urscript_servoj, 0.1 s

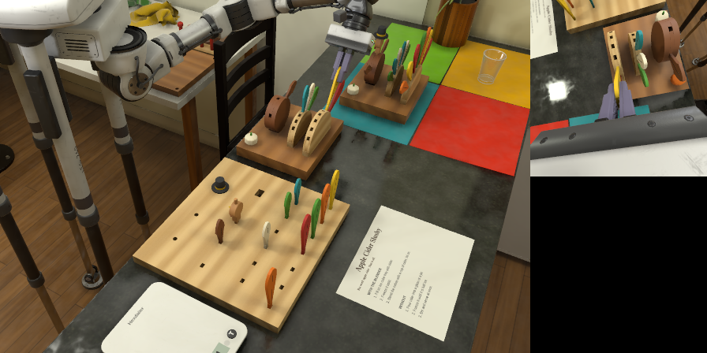R joints -51 101 75 67 48 107 83, 775 55 172, -23 -54 -81, -92 39 0, 5. Torso joints 687. Base. Camera 691 -1056 844, -6 73 -68, 99 10 2
servoj([-0.8839, 1.7550, 1.3135, 1.1703, 0.8399, 1.8627, 1.4488])
rq_move(243)
set_torso([0.687])
set_base([0.000, 0.000, 0.0000])

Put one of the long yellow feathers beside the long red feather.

servoj([-0.8872, 1.7486, 1.3151, 1.1865, 0.8421, 1.8519, 1.4427])
rq_move(255)
